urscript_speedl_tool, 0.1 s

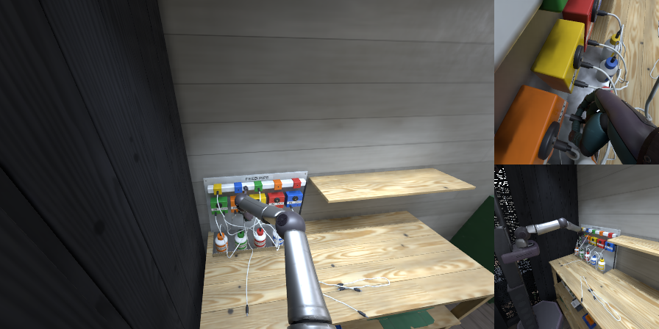R -28 783 780, -49 76 42, 86 50 9, 1, tips 18 35 106, 18 57 108, 6 45 63, -10 43 56, -22 42 51. Base. Camera 1011, 0 47 88, 100 0 0

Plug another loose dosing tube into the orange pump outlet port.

speedl(in_tool([0.015, -0.005, 0.003, 0.00, 0.00, 0.00]), a=5)
rq_move(255)
set_thumb([0.000, 0.000, 0.000])
set_index([0.000, 0.000, 0.000])
set_middle([0.000, 0.000, 0.000])
set_ring([0.000, 0.000, 0.000])
set_little([0.000, 0.000, 0.000])
set_base([0.000, 0.000, 0.00])
